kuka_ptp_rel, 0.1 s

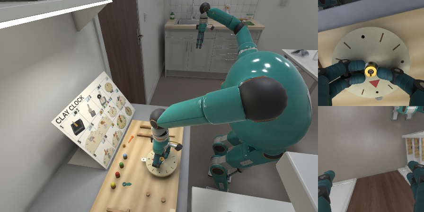R joints 7 107 47 96 -70 114 112, 386 -471 263, 0 0 -100, 0 100 0, 126, tips 0 -75 146, 12 74 147, -12 74 147. L joints 34 127 -35 119 -65 54 103, 360 464 45, -1 0 -100, 7 100 0, 17, tips 0 17 129, 12 -17 131, -12 -16 130. Torso joints 386. Base. Camera 208 841 645, 30 -73 -61, -93 -36 -3

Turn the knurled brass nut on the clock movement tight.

L: PTP_REL {A1 -1.79, A2 0.79, A3 0.99, A4 -0.18, A5 1.13, A6 -0.97, A7 10.89}
L: GRIP(16.6)
